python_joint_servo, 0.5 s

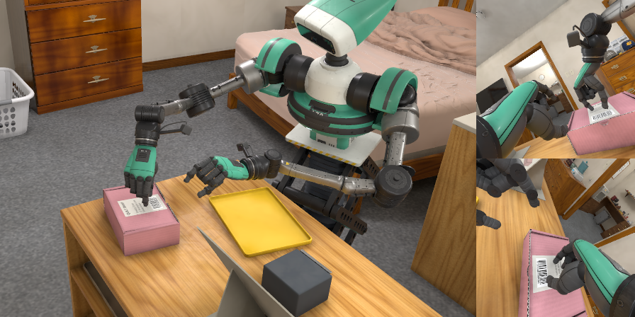R joints 77 30 -45 64 62 -71 -10, 702 -201 909, 0 0 -100, 87 50 0, 17, tips 15 25 124, 15 69 125, 6 44 74, -10 41 66, -22 39 59. L joints 67 24 -71 97 -24 -42 88, 647 -84 967, 71 -41 -57, -57 15 -81, 39, tips 15 -10 124, 15 -84 125, 6 -44 74, -10 -41 66, -22 -39 60. Torso joints 196. Base. Camera 1579 638 1717, -73 -47 -49, -57 82 7
right.servo_j([1.341, 0.528, -0.783, 1.111, 1.089, -1.240, -0.182])
right.gripper.move(0.017)
right.move_thumb(0.015, 0.025, 0.124)
right.move_index(0.015, 0.069, 0.125)
right.move_middle(0.006, 0.044, 0.074)
right.move_ring(-0.010, 0.041, 0.066)
right.move_little(-0.022, 0.039, 0.059)
left.servo_j([1.176, 0.420, -1.235, 1.701, -0.413, -0.730, 1.534])
left.gripper.move(0.039)
left.move_thumb(0.015, -0.010, 0.124)
left.move_index(0.015, -0.084, 0.125)
left.move_middle(0.006, -0.044, 0.074)
left.move_ring(-0.010, -0.041, 0.066)
left.move_little(-0.022, -0.039, 0.060)
torso.move(0.196)
base.move(0.000, 0.000, 0.000)

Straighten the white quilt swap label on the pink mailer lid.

right.servo_j([1.298, 0.539, -0.787, 1.146, 1.079, -1.213, -0.167])
right.move_index(0.015, 0.070, 0.125)
right.move_middle(0.006, 0.044, 0.075)
right.move_ring(-0.010, 0.041, 0.065)
right.move_little(-0.021, 0.039, 0.059)
left.servo_j([1.256, 0.595, -1.204, 1.737, -0.259, -0.615, 1.514])
left.move_thumb(0.016, -0.010, 0.124)
left.move_index(0.015, -0.083, 0.125)
left.move_ring(-0.010, -0.041, 0.065)
left.move_little(-0.021, -0.039, 0.060)
